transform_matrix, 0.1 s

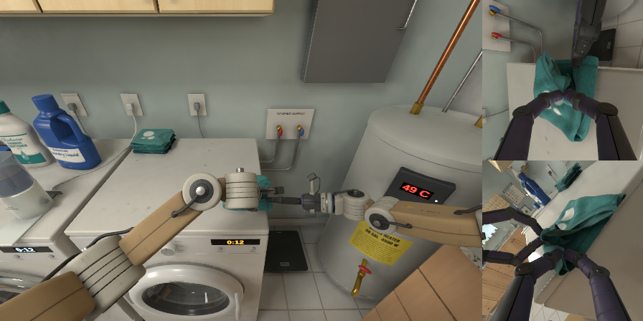R 539 -126 25, 35 90 -25, 58 -42 -70, 0, tips 0 -7 148, 0 8 148. L 540 -67 56, 66 -20 -72, -74 -6 -67, 0, tips 0 10 144, 0 -6 144. Base. Head -3 36. Camera 114 -7 493, 81 -4 -59, -5 -100 0
right matrix: 0.734 0.582 0.350 0.539 -0.098 -0.419 0.903 -0.126 0.672 -0.697 -0.251 0.025; gripper: 0.000; thumb: 0.000 -0.007 0.148; index: 0.000 0.008 0.148
left matrix: -0.094 -0.742 0.664 0.540 -0.977 -0.059 -0.204 -0.067 0.190 -0.668 -0.720 0.056; gripper: 0.000; thumb: 0.000 0.010 0.144; index: 0.000 -0.006 0.144
base: 0.000 0.000 0.000
head: -0.050 0.621

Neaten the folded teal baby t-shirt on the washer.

right matrix: 0.734 0.581 0.351 0.545 -0.098 -0.421 0.902 -0.126 0.672 -0.697 -0.252 0.025; thumb: 0.000 0.018 0.134; index: 0.000 -0.024 0.128
left matrix: -0.093 -0.742 0.664 0.541 -0.977 -0.060 -0.203 -0.067 0.190 -0.668 -0.720 0.059; thumb: 0.000 -0.006 0.136; index: 0.000 0.016 0.132
